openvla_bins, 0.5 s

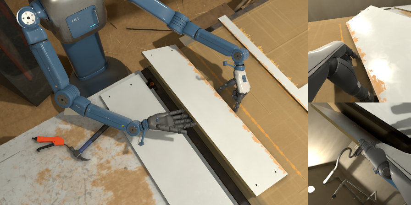R 126 68 1706, 53 -47 -71, 84 16 52, 40, tips 79 148 105, 39 198 143, 6 220 142, -25 209 135, -56 173 123. L 444 -17 1943, -40 64 65, -53 -74 40, 98, tips 22 15 175, 21 -146 177, 8 -62 106, -14 -57 94, -30 -55 85. Camera 1768, -5 -46 -89

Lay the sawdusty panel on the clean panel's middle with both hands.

132 130 134 127 123 130 69 128 128 128 127 130 126 128 128 128 129 126 130 128 129 127 99 144 122 128 128 127 184 129 127 128 129 127 127 128 128 128 128 128 128 128 128 128
